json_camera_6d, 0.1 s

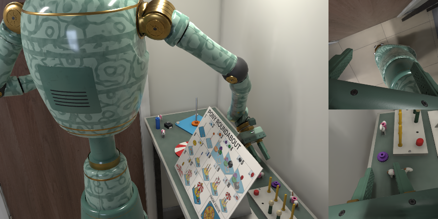R 386 193 1316, 39 85 -36, -88 24 -40, 37. L -384 -2 1543, 11 77 62, 94 12 -31, 110. Base. Camera 866, -4 -89 -46
{"right": {"position": [0.386, 0.193, 1.316], "rotation": [0.255, -0.476, -0.841, -0.884, 0.236, -0.402], "gripper": 0.037}, "left": {"position": [-0.384, -0.002, 1.543], "rotation": [0.312, -0.621, 0.719, 0.944, 0.118, -0.308], "gripper": 0.110}, "base": [0.000, 0.000, 0.000]}

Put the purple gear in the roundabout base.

{"right": {"position": [0.404, 0.218, 1.296], "rotation": [0.305, -0.402, -0.863, -0.871, 0.249, -0.424], "gripper": 0.037}, "left": {"position": [-0.385, -0.002, 1.543], "rotation": [0.312, -0.621, 0.719, 0.944, 0.118, -0.308], "gripper": 0.110}, "base": [0.000, 0.000, 0.000]}
